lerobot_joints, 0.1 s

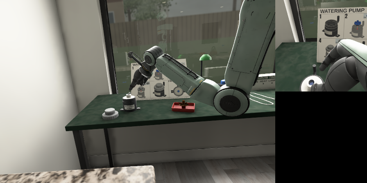R joints -3 4 122 -25 -79 76, 639 -39 929, 58 21 -79, 40 -92 4, 23, tips 20 27 149, 20 86 150, 8 52 89, -13 48 80. Torso joints 615. Base. Camera 83 564 1104, 63 -73 -25, -77 -63 -9
{"j1.pos": -2.8, "j2.pos": 3.8, "j3.pos": 121.9, "j4.pos": -25.0, "j5.pos": -78.7, "j6.pos": 76.1, "grip.pos": 20, "thumb_x.pos": 19.8, "thumb_y.pos": 26.7, "thumb_z.pos": 148.8, "index_x.pos": 19.6, "index_y.pos": 85.5, "index_z.pos": 149.6, "middle_x.pos": 8.0, "middle_y.pos": 52.4, "middle_z.pos": 89.4, "ring_x.pos": -13.4, "ring_y.pos": 48.3, "ring_z.pos": 79.8, "t1.pos": 614.6, "forward.pos": 0.0, "left.pos": 0.0, "turn_left.pos": 0.0}

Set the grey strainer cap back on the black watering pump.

{"j1.pos": -1.4, "j2.pos": 3.6, "j3.pos": 124.2, "j4.pos": -22.2, "j5.pos": -79.6, "j6.pos": 71.1, "grip.pos": 20, "thumb_x.pos": 19.6, "thumb_y.pos": 26.7, "thumb_z.pos": 148.8, "index_x.pos": 19.2, "index_y.pos": 85.7, "index_z.pos": 149.5, "middle_x.pos": 7.8, "middle_y.pos": 52.9, "middle_z.pos": 89.3, "ring_x.pos": -13.4, "ring_y.pos": 48.2, "ring_z.pos": 79.2, "t1.pos": 614.5, "forward.pos": -0.1, "left.pos": 0.0, "turn_left.pos": 0.0}
